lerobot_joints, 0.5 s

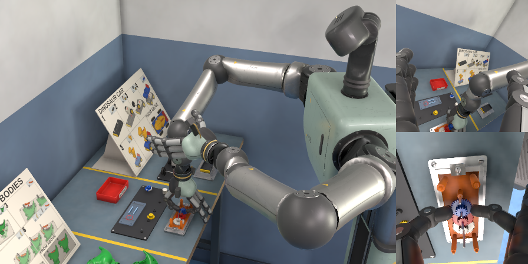R joints 87 38 -113 101 -66 -6 -7, 487 -203 24, -2 0 -100, -94 35 2, 22, tips 0 -21 129, 23 90 139, 0 19 131, -23 87 140. L joints 116 51 -124 137 15 -26 -157, 515 -34 445, 57 -82 -7, -76 -56 33, 126, tips 0 76 145, 23 -74 147, 0 -74 147, -23 -74 147. Torso joints 763. Camera 527 1134 1118, -5 -86 -50, -100 5 2
{"right_j1.pos": 87.3, "right_j2.pos": 37.8, "right_j3.pos": -113.1, "right_j4.pos": 101.2, "right_j5.pos": -66.3, "right_j6.pos": -6.0, "right_j7.pos": -7.2, "right_grip.pos": 18, "right_thumb_x.pos": 0.0, "right_thumb_y.pos": -21.2, "right_thumb_z.pos": 129.1, "right_index_x.pos": 23.0, "right_index_y.pos": 89.9, "right_index_z.pos": 139.5, "right_middle_x.pos": 0.0, "right_middle_y.pos": 18.7, "right_middle_z.pos": 130.7, "right_ring_x.pos": -23.0, "right_ring_y.pos": 87.0, "right_ring_z.pos": 140.3, "left_j1.pos": 115.7, "left_j2.pos": 50.8, "left_j3.pos": -123.8, "left_j4.pos": 136.8, "left_j5.pos": 15.4, "left_j6.pos": -26.3, "left_j7.pos": -157.1, "left_grip.pos": 100, "left_thumb_x.pos": 0.0, "left_thumb_y.pos": 75.7, "left_thumb_z.pos": 144.9, "left_index_x.pos": 23.0, "left_index_y.pos": -74.1, "left_index_z.pos": 146.5, "left_middle_x.pos": 0.0, "left_middle_y.pos": -74.1, "left_middle_z.pos": 146.5, "left_ring_x.pos": -23.0, "left_ring_y.pos": -74.1, "left_ring_z.pos": 146.5, "t1.pos": 763.4}

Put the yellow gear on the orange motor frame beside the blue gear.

{"right_j1.pos": 87.3, "right_j2.pos": 37.8, "right_j3.pos": -113.1, "right_j4.pos": 101.2, "right_j5.pos": -66.3, "right_j6.pos": -6.0, "right_j7.pos": -7.1, "right_grip.pos": 22, "right_thumb_x.pos": 0.0, "right_thumb_y.pos": -23.8, "right_thumb_z.pos": 129.1, "right_index_x.pos": 23.0, "right_index_y.pos": 100.8, "right_index_z.pos": 130.4, "right_middle_x.pos": 0.0, "right_middle_y.pos": 21.2, "right_middle_z.pos": 130.7, "right_ring_x.pos": -23.0, "right_ring_y.pos": 101.1, "right_ring_z.pos": 130.8, "left_j1.pos": 115.7, "left_j2.pos": 50.8, "left_j3.pos": -123.7, "left_j4.pos": 136.8, "left_j5.pos": 15.4, "left_j6.pos": -26.3, "left_j7.pos": -157.1, "left_grip.pos": 100, "left_thumb_x.pos": 0.0, "left_thumb_y.pos": 75.7, "left_thumb_z.pos": 144.9, "left_index_x.pos": 23.0, "left_index_y.pos": -74.1, "left_index_z.pos": 146.5, "left_middle_x.pos": 0.0, "left_middle_y.pos": -74.1, "left_middle_z.pos": 146.5, "left_ring_x.pos": -23.0, "left_ring_y.pos": -74.1, "left_ring_z.pos": 146.5, "t1.pos": 763.5}
